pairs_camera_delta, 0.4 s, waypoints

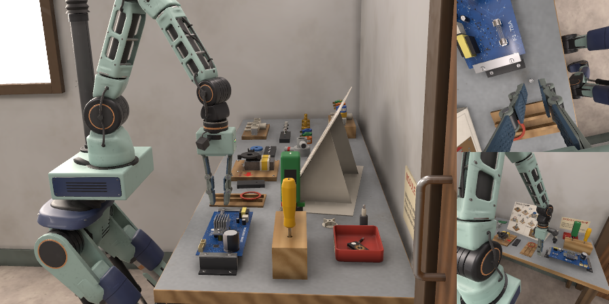R -24 117 1428, 4 96 27, -99 0 15, 25. Base. Camera 556, -5 -96 -28

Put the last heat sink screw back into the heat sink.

position x=+2 y=+22 z=+5 rotation rx=+0.2 ry=-0.6 rz=+0.3 grip=-8 | base forward=+0 left=+0 turn_left=+0.0
